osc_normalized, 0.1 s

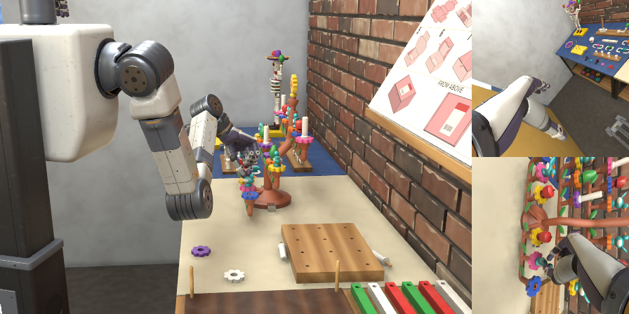R 486 -335 136, -30 -41 -86, 92 -36 -15, 1, tips 16 35 121, 17 59 123, 6 43 73, -10 40 64, -21 39 58. L 548 299 587, 0 0 -100, -100 0 0, 96, tips 15 12 123, 21 -106 124, 4 -106 125, -13 -107 122, -28 -104 102. Base. Camera -920 -696 601, 93 26 -28, 27 -96 -1

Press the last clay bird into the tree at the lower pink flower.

[-0.004, -0.005, -0.014, -0.004, 0.002, 0.017, 0.63, 0.000, 0.000, 0.000, 0.000, 0.000, 0.000, 0.000, 0.000, 0.000, 0.000, 0.000, 0.000, 0.000, 0.000, 0.000, 0.000, 0.000, 0.000, 0.000, 0.000, 0.000, -1.00, 0.000, 0.000, 0.000, 0.000, 0.000, 0.000, 0.000, 0.000, 0.000, 0.000, 0.000, 0.000, 0.000, 0.000, 0.000, 0.000, 0.000, 0.000]
